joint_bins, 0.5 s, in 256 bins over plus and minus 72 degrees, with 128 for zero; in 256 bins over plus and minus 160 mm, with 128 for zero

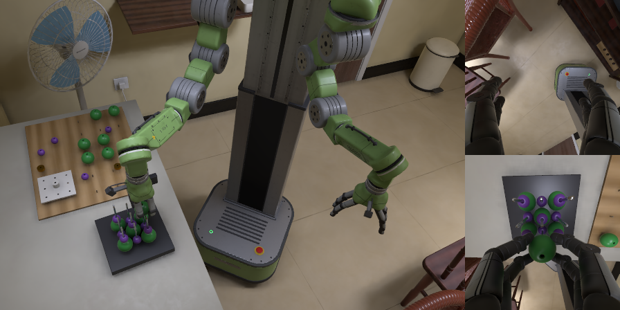R joints 0 5 57 42 132 131 -97, 566 -200 966, 0 0 -100, -66 -75 0, 24, tips 19 -20 146, 18 20 145, -18 20 146, -18 -20 145. L joints 40 -39 80 71 59 -147 109, 333 411 987, 0 0 -100, 0 -100 0, 126, tips 18 74 147, 18 -74 147, -18 -74 147, -18 74 147. Torso joints 806. Base. Camera 1145 232 1993, -65 -19 -74, -37 93 8

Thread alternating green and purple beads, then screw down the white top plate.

128 130 116 130 137 114 137 19 128 126 128 129 131 130 129 132 130 129 124 130 128 128 128 128 128 128 128 255 128 128 128 128 128 128 128 128 128 128 128 128 128 128 128 128
